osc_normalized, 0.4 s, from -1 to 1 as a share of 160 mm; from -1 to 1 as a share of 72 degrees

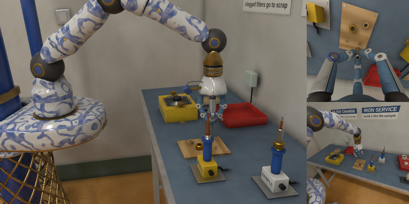R 618 -31 96, 0 -1 -100, 0 100 -1, 9, tips 0 -13 146, 11 7 146, -10 5 146. Base. Camera 567 -866 474, -15 92 -35, 99 15 -5

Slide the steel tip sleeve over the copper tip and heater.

[-0.032, -0.305, 0.418, 0.000, 0.000, 0.000, 1.00, 0.000, 0.000, 0.000, 0.000, 0.000, 0.000, 0.000, 0.000, 0.000, 0.000, 0.000, 0.000]
